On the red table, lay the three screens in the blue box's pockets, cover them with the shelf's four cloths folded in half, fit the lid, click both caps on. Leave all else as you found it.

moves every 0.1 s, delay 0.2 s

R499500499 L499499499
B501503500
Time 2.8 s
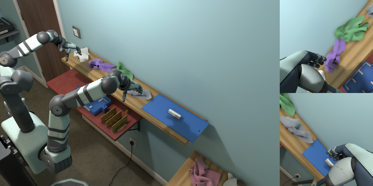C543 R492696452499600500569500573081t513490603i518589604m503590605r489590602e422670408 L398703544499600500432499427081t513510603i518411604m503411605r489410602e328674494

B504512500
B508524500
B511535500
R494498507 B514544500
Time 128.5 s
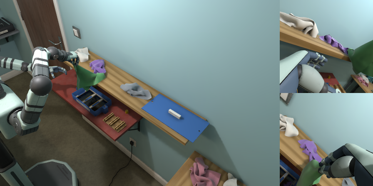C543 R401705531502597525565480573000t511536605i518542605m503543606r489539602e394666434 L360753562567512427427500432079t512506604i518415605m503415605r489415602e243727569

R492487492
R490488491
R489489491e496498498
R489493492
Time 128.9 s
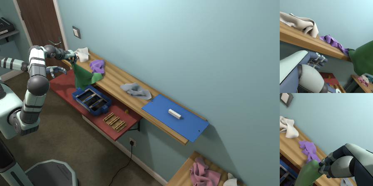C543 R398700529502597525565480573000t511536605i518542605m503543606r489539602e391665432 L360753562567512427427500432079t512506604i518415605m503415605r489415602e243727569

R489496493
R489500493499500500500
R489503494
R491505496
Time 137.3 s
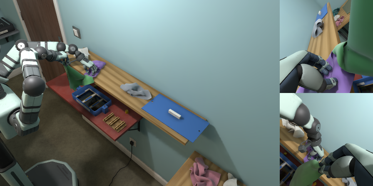C543 R389700525502597524565481573000t511536605i518542605m503543606r489539602e388663430 L418745556510599497405510530017t513475605i518445605m504446605r489445602e320689550

hold
hold
L499500499
L499502499
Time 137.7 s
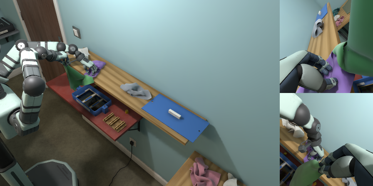C543 R389700524502597524565481573000t511536605i518542605m503543606r489539602e388663430 L418745556510599497405510530017t513475605i518445605m504446605r489445602e320689550

L499504499
L499505499
L500506499
Lt500501500
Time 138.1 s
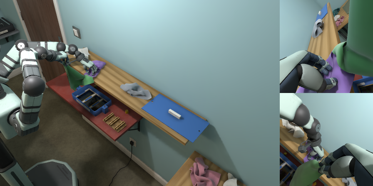C543 R389700524502597524565481573000t511536605i518542605m503543606r489539602e388663430 L417745556510599497405511530017t512475604i518445605m504446605r489445602e320689550

L500506500500500501500
hold
hold
Lt500502500
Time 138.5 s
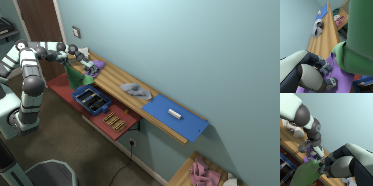C543 R389700524502597524565481573000t511536605i518542605m503543606r489539602e388663430 L417745556510599497405510530017t513475604i518445605m504446605r489445602e321690550

hold
Lt500503501i500499500
Lt500498500i500501500m500501500r500503500
Lt501492498i500504499m500502499r500506500
Lt501486496i500508498m500504499r500505500
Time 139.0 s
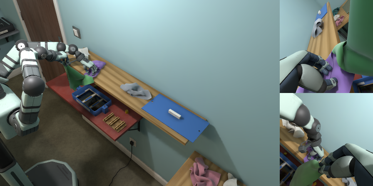C543 R389700524502597524565481573000t511536605i518542605m503543606r489539602e388663430 L418745556509600497405510530018t513475604i518445605m504446605r489445602e321690550

Lt501489497i500506498
Lt500496499i500503499
L498504499t500501501r500502500
Lt499504502i500498501m500499501
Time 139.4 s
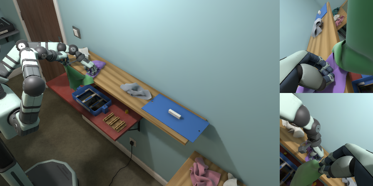C543 R389700525502597524565481573000t511536605i518542605m503543606r489539602e388663430 L418746556509600497405510530001t514464601i518451603m504449604r489450602e321690550

R498499498 Lt499505502
R499500496 L498505499t499506502i500498501r500501500
R499500495 Lt499506502i500498501
R499500494 Lt499507502i500497501
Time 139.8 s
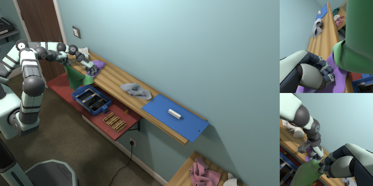C543 R389700524502597524565481573000t511536605i518542605m503543606r489539602e388663430 L418746556510599497405510530003t514465602i518451604m504449604r489452602e321690550

R499500494 Lm500499501
R499500494
R499500494 Li500498501
R499500494 Lt499507502
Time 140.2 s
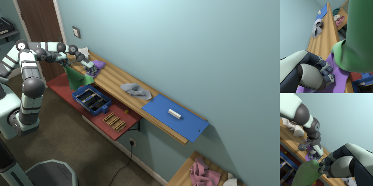C543 R389700522502597524565481573000t511536605i518542605m503543606r489539602e389664428 L418746556510599497405511530005t513467602i518450604m504449604r489452602e321690551

R498500495
R498500495 L499506500
R499500494
R499500494
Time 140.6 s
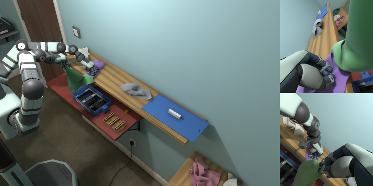C543 R388701519502597524565480573000t511536605i518542605m503543606r489539602e389664426 L418746556510599497405511530006t513467602i518449605m504449604r489452602e321690551

R499500494
R499500495
R499500495
R499500494
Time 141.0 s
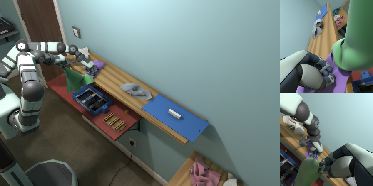C543 R388701516502597524565480573000t511536605i518542605m503543606r489539602e390664424 L418746556510599497405510530006t513467602i518449605m504449604r489452602e321690550

R499500494
R499500495
R499500495 Li500498501
R498500494
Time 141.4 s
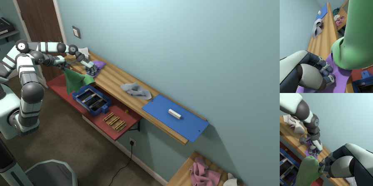C543 R388701514502597524565480573000t511536605i518542605m503543606r489539602e390665421 L418746556510599497405510530006t513468602i518449605m504449604r489452602e321690550

R498500494
R499500495
R499500495 Lr500501500
R499500494
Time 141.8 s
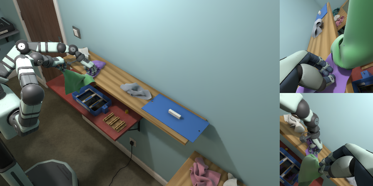C543 R388701512502597524565480573000t511536605i518542605m503543606r489539602e390665419 L418746556510599497405511530006t513468602i518450605m504449604r489452602e321690550

R499500494
R498500494
R498500495
R499500495
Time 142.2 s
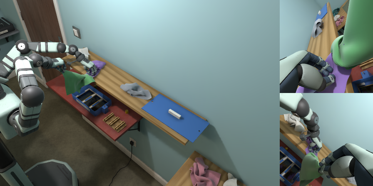C543 R388701509502597524565480573000t511536605i518542605m503543606r489539602e391666417 L418746556510599497405511530006t513468602i518450605m504449604r489453602e321690550

R499499494
R499499494
R499500496
hold
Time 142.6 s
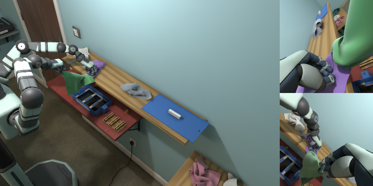C543 R387701507502597524565480573000t511536605i518542605m503543606r489539602e391667415 L418746556510599497405511530006t513468602i518450605m504449604r489453602e321690550

hold
hold
hold
hold
